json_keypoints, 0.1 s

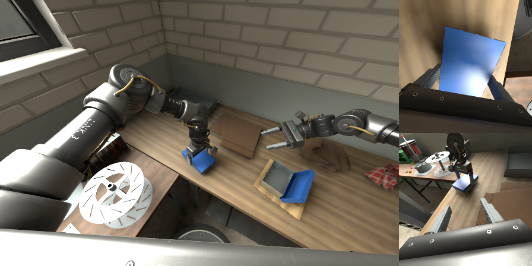R 510 -279 956, -2 89 -46, 100 3 0, 68. L 503 27 805, 0 1 -100, -71 70 0, 103. Base. Head 3 49. Camera 129 1 1422, 66 4 -75, 5 -100 0
{"right": {"points": [512.9, -385.4, 1011.2, 466.2, -280.2, 955.6, 554.4, -277.8, 956.0]}, "left": {"points": [503.6, 26.7, 924.9, 459.7, 70.3, 805.2, 547.3, -15.5, 804.6]}, "base": [0.0, 0.0, 0.000], "head": [0.051, 0.849]}

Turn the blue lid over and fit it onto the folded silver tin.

{"right": {"points": [512.6, -383.8, 1012.4, 465.9, -278.8, 956.3, 554.2, -276.5, 956.7]}, "left": {"points": [503.5, 28.5, 919.8, 461.3, 70.2, 799.9, 545.8, -12.6, 799.7]}}
